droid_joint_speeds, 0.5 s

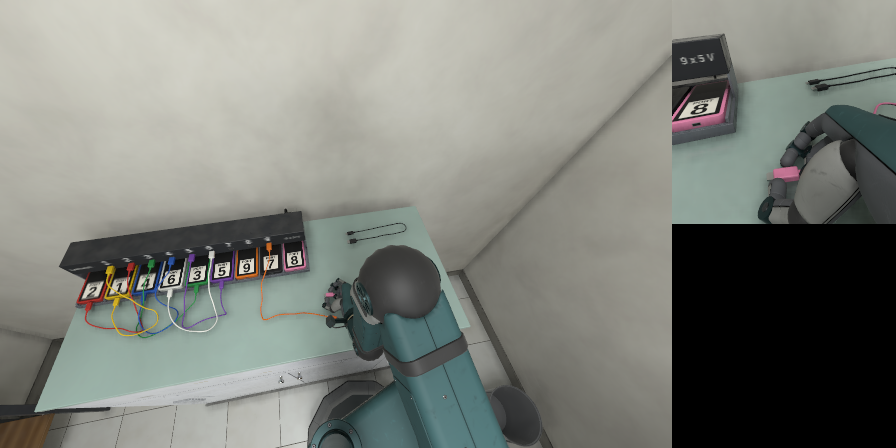R joints -82 56 131 -64 60, 90 488 -3, -45 57 -69, 78 62 0, 7, tips 18 30 106, 19 61 108, 7 43 65. Torso joints 863. Base. Head 60 55. Camera -24 236 784, 29 50 -82, 87 -50 0

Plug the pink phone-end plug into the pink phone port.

[0.00, 0.00, 0.01, -0.01, 0.00, 1.00, 0.008, 0.035, -0.017, 0.005, -0.031, -0.019, 0.000, 0.000, 0.001, 0.000, 0.000, 0.000, 0.000, 0.00, 0.00]
